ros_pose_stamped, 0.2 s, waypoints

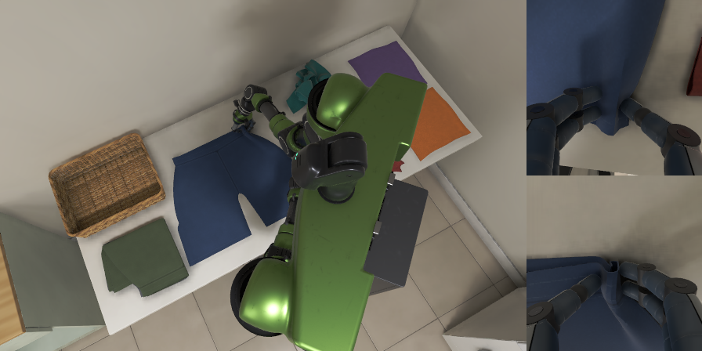R 483 -467 18, 1 1 -100, -62 -78 -1, 20, tips 0 -22 145, 12 14 147, -12 15 147. L 90 -277 18, 0 0 -100, -58 -81 0, 20, tips 0 16 146, 12 -21 146, -12 -21 146. Base. Camera 51 256 1560, 16 -32 -93, -93 -37 -3
right_pose: {position: {x: 0.4833, y: -0.4672, z: 0.0180}, orientation: {x: -0.944, y: 0.330, z: -0.002, w: 0.005}}
right_gripper: {position: 0.0195}
right_thumb: {thumb_x: 0.0000, thumb_y: -0.0224, thumb_z: 0.1451}
right_index: {index_x: 0.0115, index_y: 0.0138, index_z: 0.1470}
right_middle: {middle_x: -0.0115, middle_y: 0.0146, middle_z: 0.1471}
left_pose: {position: {x: 0.0903, y: -0.2775, z: 0.0178}, orientation: {x: -0.952, y: 0.307, z: 0.000, w: 0.002}}
left_gripper: {position: 0.0196}
left_thumb: {thumb_x: 0.0000, thumb_y: 0.0158, thumb_z: 0.1458}
left_index: {index_x: 0.0115, index_y: -0.0211, index_z: 0.1462}
left_middle: {middle_x: -0.0115, middle_y: -0.0208, middle_z: 0.1462}
base: {forward: 0.0000, left: 0.0000, turn_left: 0.000}

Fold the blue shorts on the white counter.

right_pose: {position: {x: 0.4851, y: -0.4656, z: 0.0149}, orientation: {x: -0.944, y: 0.331, z: -0.001, w: 0.001}}
right_gripper: {position: 0.0103}
right_thumb: {thumb_x: 0.0000, thumb_y: -0.0184, thumb_z: 0.1456}
right_index: {index_x: 0.0115, index_y: 0.0077, index_z: 0.1465}
right_middle: {middle_x: -0.0115, middle_y: 0.0086, middle_z: 0.1466}
left_pose: {position: {x: 0.0926, y: -0.2744, z: 0.0153}, orientation: {x: -0.952, y: 0.306, z: 0.002, w: 0.001}}
left_gripper: {position: 0.0109}
left_thumb: {thumb_x: 0.0000, thumb_y: 0.0103, thumb_z: 0.1452}
left_index: {index_x: 0.0115, index_y: -0.0171, index_z: 0.1467}
left_middle: {middle_x: -0.0115, middle_y: -0.0168, middle_z: 0.1467}
base: {forward: -0.0001, left: 0.0000, turn_left: 0.000}
